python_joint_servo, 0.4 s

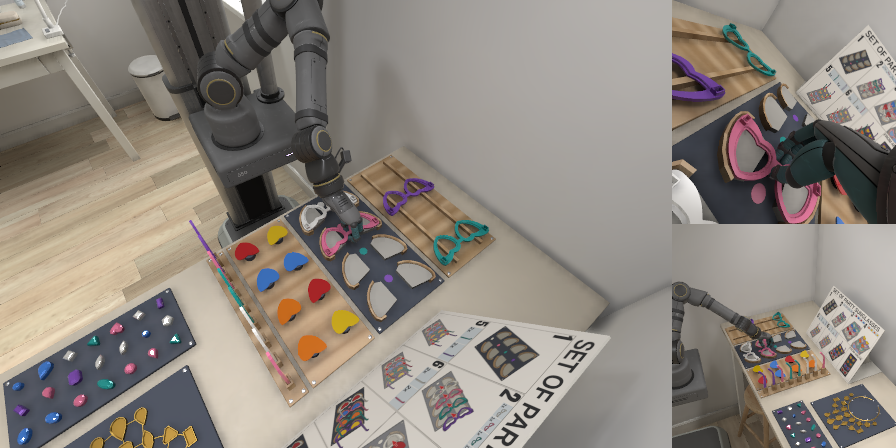R joints -73 49 -72 120 100 32 -65, 507 94 843, 2 0 -100, 100 7 2, 8, tips 12 31 105, 20 51 105, 6 53 105. Torso joints 496. Base. Camera 830 -128 1434, -50 29 -82, 52 85 -2
arm.servo_j([-1.277, 0.862, -1.252, 2.096, 1.740, 0.563, -1.141])
arm.gripper.move(0.008)
arm.move_thumb(0.012, 0.031, 0.105)
arm.move_index(0.020, 0.051, 0.105)
arm.move_middle(0.006, 0.053, 0.105)
torso.move(0.496)
base.move(0.000, 0.000, 0.000)

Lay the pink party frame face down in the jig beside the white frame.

arm.servo_j([-1.288, 0.854, -1.258, 2.111, 1.743, 0.560, -1.149])
arm.gripper.move(0.016)
arm.move_thumb(0.012, 0.025, 0.105)
arm.move_index(0.020, 0.057, 0.105)
arm.move_middle(0.006, 0.058, 0.105)
